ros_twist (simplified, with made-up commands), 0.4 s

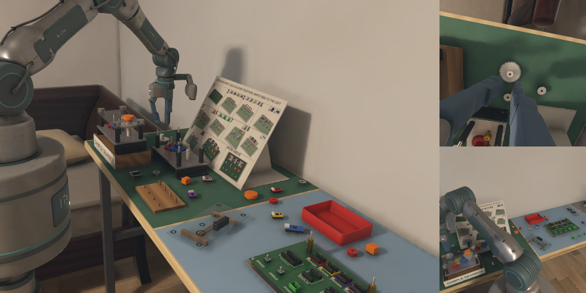R 419 533 881, 0 0 -100, 95 31 0, 21. Base. Camera 467 -1031 1363, 10 93 -35, 99 -9 5

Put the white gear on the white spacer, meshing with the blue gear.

twist: {linear: {x: -0.010, y: 0.025, z: -0.086}, angular: {x: -0.03, y: 0.00, z: 0.00}}
gripper: {position: 0.021}
cmd_vel: {linear: {x: 0.000, y: 0.000}, angular: {z: 0.000}}
